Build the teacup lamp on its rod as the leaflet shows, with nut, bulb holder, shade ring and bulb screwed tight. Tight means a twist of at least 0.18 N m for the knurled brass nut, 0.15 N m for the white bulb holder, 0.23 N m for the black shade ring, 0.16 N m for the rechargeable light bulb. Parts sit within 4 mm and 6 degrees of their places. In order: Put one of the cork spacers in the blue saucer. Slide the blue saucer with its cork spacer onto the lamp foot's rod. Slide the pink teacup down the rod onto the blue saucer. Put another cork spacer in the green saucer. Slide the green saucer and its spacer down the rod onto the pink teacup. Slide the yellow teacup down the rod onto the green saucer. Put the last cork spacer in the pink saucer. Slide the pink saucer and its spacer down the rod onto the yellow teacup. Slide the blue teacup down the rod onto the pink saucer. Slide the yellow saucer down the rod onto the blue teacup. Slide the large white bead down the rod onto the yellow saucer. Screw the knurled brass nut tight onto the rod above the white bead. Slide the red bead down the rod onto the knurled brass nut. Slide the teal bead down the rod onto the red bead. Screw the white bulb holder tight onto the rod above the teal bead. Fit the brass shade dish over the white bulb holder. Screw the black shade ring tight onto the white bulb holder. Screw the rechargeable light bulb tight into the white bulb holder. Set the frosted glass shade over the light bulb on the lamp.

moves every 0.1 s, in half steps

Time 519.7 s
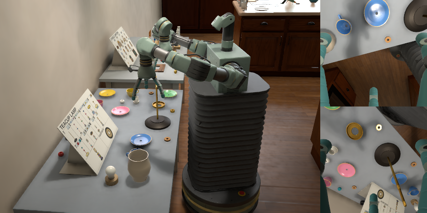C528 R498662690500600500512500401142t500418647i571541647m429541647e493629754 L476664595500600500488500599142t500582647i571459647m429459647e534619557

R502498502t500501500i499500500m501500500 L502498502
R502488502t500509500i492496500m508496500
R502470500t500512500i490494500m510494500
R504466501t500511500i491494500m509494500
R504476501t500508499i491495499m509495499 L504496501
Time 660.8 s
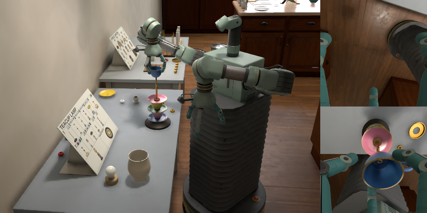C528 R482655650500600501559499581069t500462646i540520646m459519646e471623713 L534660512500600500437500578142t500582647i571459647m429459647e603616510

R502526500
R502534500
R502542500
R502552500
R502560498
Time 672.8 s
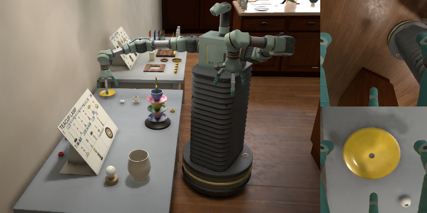C528 R392730760500600500593500463142t500421647i568540647m432540647e457658784 L579660602500600500417500556142t500582647i571459647m429459647e646616620

hold
hold
hold
R499514502
R497530503
R497538503
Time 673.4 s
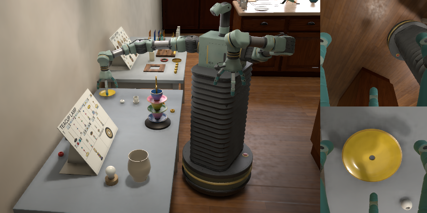C528 R391733760500600500593500463142t500421647i568540647m432540647e457660782 L580660602500600500417500556142t500582647i571459647m429459647e646616620

R499532502
R501524503
R504516500t500504500i497498500m503498500
R504508500t500512500i490494500m510494500
R504502500
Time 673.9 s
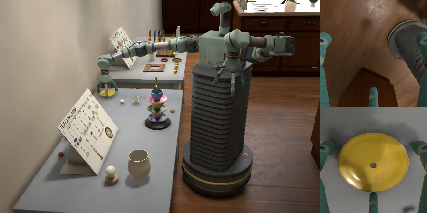C528 R391739760500600500593500463132t500426647i564537647m436537647e457663780 L579660602500600500417500556142t500582647i571459647m429459647e646616620

Rt500509499i491495499m509495499
Rt500505499i492495499m508496499
Rt500499501i496498500m499500500
Rt500496501m502498501
Rt500500502i493496502m507496502
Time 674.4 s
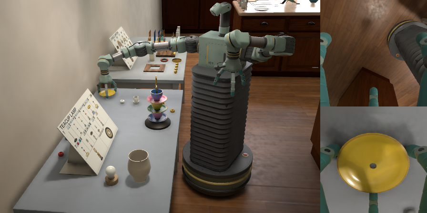C528 R391739760500600500593500463118t500432647i556532646m441533647e457663780 L579660602500600500417500556142t500582647i571459647m429459647e646616620

Rt500506501i488493501m514493501
Rt500507501m514493501
Ri488495501
R504490501m512494501
R504480501
R504464500
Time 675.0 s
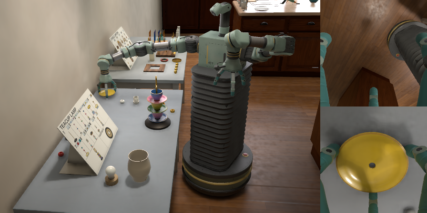C528 R391738760500600500593500463114t500432648i555530647m444531647e457663780 L579660602500600500417500556142t500582647i571459647m429459647e646616620

R509450495
R520440482
R536432465
R552428445
R567426430
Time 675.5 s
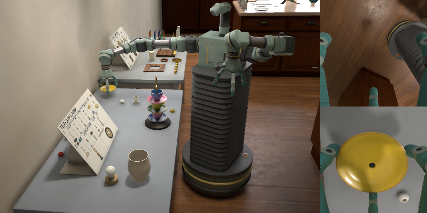C528 R395726755500600500593500463114t500432648i555530647m444531647e458656787 L579660602500600500417500556142t500582647i571459647m429459647e646616620

R575424420
R579424415
R579422415
R579422415
R579422415
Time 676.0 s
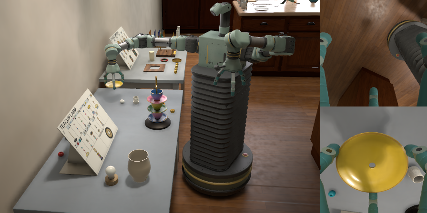C528 R410713739500600500593500463114t500432648i555530647m444531647e459651790 L579660602500600500417500556142t500582647i571459647m429459647e646616620

R580422414
R580424414e491470458
R580424414
R579424415
R579422415
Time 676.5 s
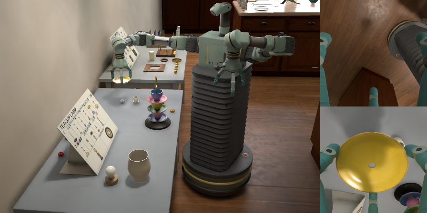C528 R428695719500600500593500463114t500432648i555530647m444531647e457646783 L579660602500600500417500556142t500582647i571459647m429459647e646616620

R579422415
R579422415
R579422415
R579424415
R579424415
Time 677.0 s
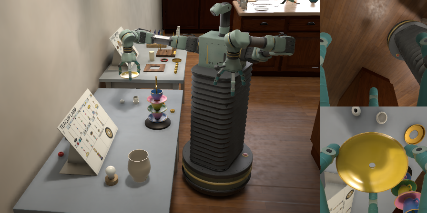C528 R444680700500600500593500463114t500432648i555530647m444531647e456637768 L579660602500600500417500556142t500582647i571459647m429459647e646616620

R579424415
R579424415
R579424415
R581424416
R582424414
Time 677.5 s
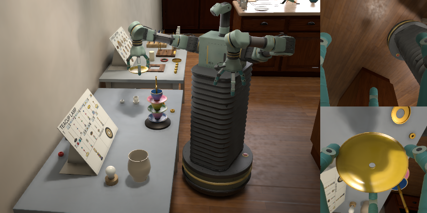C528 R460664682500600500593500463114t500432648i555530647m444531647e460627749 L580660602500600500417500556142t500582647i571459647m429459647e646616620

R582430414
R583442412
R579460415
R575480420
R564496433
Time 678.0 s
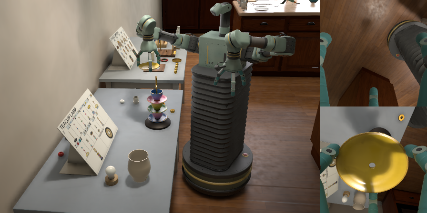C528 R476653665500600501593500463114t500432648i555530647m444531647e469618729 L580660602500600500417500556142t500582647i571459647m429459647e646616620

R552508445i488497501m512495501
R540514460
R529520471
R520520482
hold
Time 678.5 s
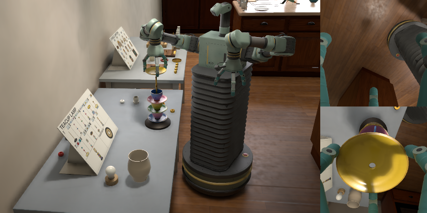C528 R486657654500600501593500463114t500432648i555531647m444531647e473620719 L580660601500600500417500556142t500582647i571459647m429459647e647616620

hold
R502498501
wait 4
R500498504
R498498506i489495501m513495501
hold
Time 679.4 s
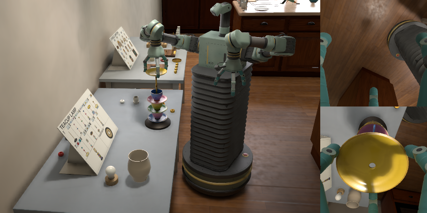C528 R486658653500600500593500463114t500432648i555531647m444531647e473621719 L580660601500600500417500556142t500582647i571459647m429459647e647616620

hold
hold
R500508504
R501518503
R501524503
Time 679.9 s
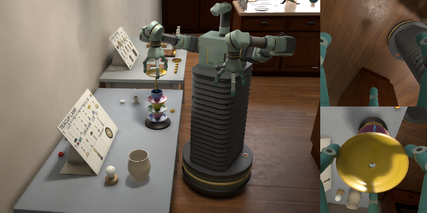C528 R486660653500600500593500463114t500432648i555531647m444532647e473622719 L580660601500600500417500556142t500582647i571459647m429459647e647616620

R501522503
R500524504
R500528504
R501536503
R501544503
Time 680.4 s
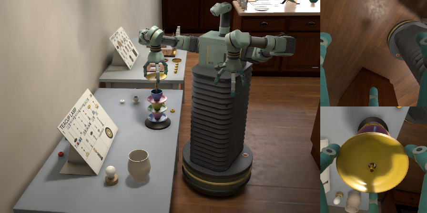C528 R486667653500600500593500463114t500432648i555531647m444532647e471627719 L580660602500600500417500556142t500582647i571459647m429459647e647616620

R501556503
R501564503
R501566503
R501562503
R501548503
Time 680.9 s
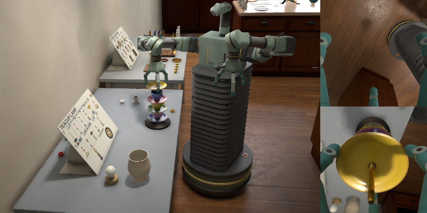C528 R486679653500600500593500463114t500432648i555531647m444532647e468636720 L580660601500600500417500556142t500582647i571459647m429459647e647616620

R501534503
R501520503
R501512503
hold
R501502503t501504501i491497501m509496501
